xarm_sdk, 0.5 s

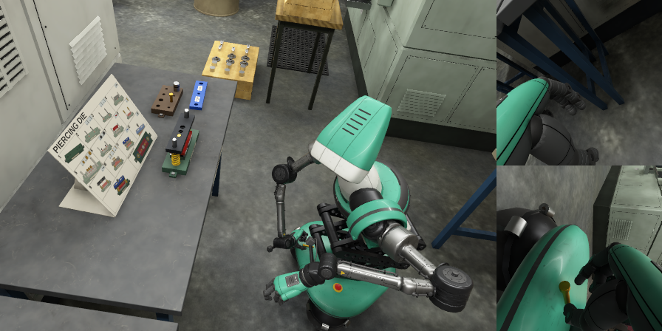R 192 -100 287, -75 18 -63, -24 -97 1, 17, tips 16 24 123, 16 68 124, 6 44 73, -10 41 65, -21 39 59. L 503 356 750, 0 0 -100, -100 0 0, 54, tips 15 -12 124, 24 -81 126, 6 -82 126, -10 -40 66, -21 -39 59. Base. Camera 801 838 1849, -18 -69 -70, -98 14 11
right.set_servo_cartesian([192.3, -100.2, 287.4, 179.5, 50.8, -14.3])
right.set_gripper_position(147)
right.move_thumb(15.8, 24.1, 123.1)
right.move_index(16.1, 67.7, 124.4)
right.move_middle(6.5, 43.6, 73.5)
right.move_ring(-9.6, 40.7, 65.4)
right.move_little(-21.0, 39.3, 59.1)
left.set_servo_cartesian([503.3, 356.3, 750.1, -180.0, -0.2, -90.2])
left.set_gripper_position(481)
left.move_thumb(14.9, -12.0, 124.5)
left.move_index(23.9, -80.9, 125.7)
left.move_middle(5.9, -81.7, 125.8)
left.move_ring(-9.7, -39.9, 65.7)
left.move_little(-21.5, -39.3, 59.1)
base.move(0.0, 0.0, 0.0)

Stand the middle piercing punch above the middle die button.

right.set_servo_cartesian([188.8, -99.6, 283.7, 179.6, 50.7, -14.3])
right.set_gripper_position(263)
right.move_thumb(14.1, 13.4, 124.8)
right.move_index(20.8, 81.6, 125.5)
right.move_middle(6.5, 44.2, 74.3)
right.move_ring(-9.7, 40.9, 66.2)
right.move_little(-20.7, 39.3, 59.8)
left.set_servo_cartesian([503.1, 356.3, 750.1, -180.0, -0.2, -90.2])
left.set_gripper_position(482)
left.move_thumb(14.9, -11.3, 124.5)
left.move_index(23.9, -81.1, 125.7)
left.move_ring(-9.8, -40.3, 65.8)
left.move_little(-21.1, -39.4, 58.7)
base.move(-0.2, 0.0, 0.0)
